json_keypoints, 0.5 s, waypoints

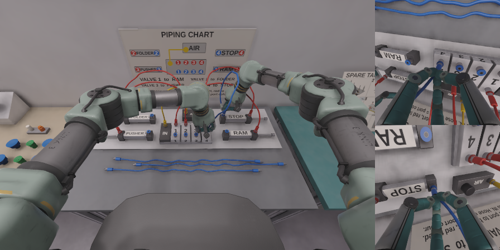R 677 -191 108, 16 23 -96, 55 79 28, 0, tips 0 -3 142, 8 1 147, -7 1 148. L 547 -88 106, 17 -24 -96, -55 78 -29, 0, tips 0 3 143, 7 -4 148, -7 -5 148. Base. Head 0 50. Camera 96 0 671, 64 0 -77, 0 -100 0
{"right": {"points": [657.5, -218.7, 223.4, 671.2, -199.1, 105.4, 682.2, -183.3, 111.0], "thumb": [0.0, -3.2, 142.0], "index": [7.8, 1.0, 147.1], "middle": [-7.4, 1.4, 147.8]}, "left": {"points": [526.9, -59.2, 220.5, 541.2, -79.7, 102.7, 552.2, -95.3, 108.5], "thumb": [0.0, 2.8, 143.1], "index": [6.8, -3.6, 148.0], "middle": [-6.8, -4.5, 147.6]}, "base": [0.0, 0.0, 0.000], "head": [0.000, 0.874]}

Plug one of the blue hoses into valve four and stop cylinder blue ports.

{"right": {"points": [658.0, -219.8, 205.1, 669.9, -201.3, 86.7, 680.9, -185.5, 92.0], "thumb": [0.0, -4.9, 143.7], "index": [-4.5, -2.7, 141.1], "middle": [6.0, -3.4, 140.7]}, "left": {"points": [528.5, -57.2, 206.2, 541.6, -76.0, 87.9, 552.7, -91.7, 93.4], "thumb": [0.0, 3.7, 144.1], "index": [-4.3, 2.5, 142.0], "middle": [2.2, 1.6, 142.6]}}
